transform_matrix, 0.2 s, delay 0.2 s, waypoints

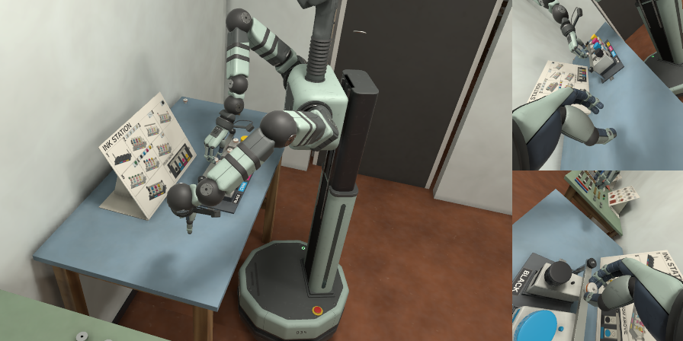R 380 55 971, 0 -1 -100, 73 69 -1, 14, tips 12 26 104, 20 53 105, 5 53 105, -8 36 47. L 453 429 1011, 0 0 -100, 0 100 0, 39, tips 13 -14 105, 20 -65 105, 5 -65 105, -8 -34 56. Base. Camera 399 1325 1864, -11 -80 -59, -99 8 7
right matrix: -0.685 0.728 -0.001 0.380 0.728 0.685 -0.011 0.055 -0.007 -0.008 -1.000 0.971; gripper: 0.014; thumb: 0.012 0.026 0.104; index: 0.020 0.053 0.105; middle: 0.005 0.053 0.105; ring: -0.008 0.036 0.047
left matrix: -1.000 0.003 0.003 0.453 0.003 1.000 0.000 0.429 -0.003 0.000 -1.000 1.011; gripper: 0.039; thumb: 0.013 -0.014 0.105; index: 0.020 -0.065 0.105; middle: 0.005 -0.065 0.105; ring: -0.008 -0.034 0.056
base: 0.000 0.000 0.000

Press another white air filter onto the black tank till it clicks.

right matrix: -0.862 0.507 -0.004 0.373 0.507 0.862 -0.003 0.077 0.002 -0.005 -1.000 0.952; gripper: 0.000; thumb: 0.013 0.038 0.101; index: 0.019 0.048 0.104; middle: 0.005 0.046 0.103; ring: -0.008 0.035 0.048
left matrix: -1.000 0.003 0.005 0.454 0.003 1.000 0.000 0.429 -0.005 0.000 -1.000 1.011; gripper: 0.038; thumb: 0.014 -0.013 0.104
base: 0.000 -0.001 0.000
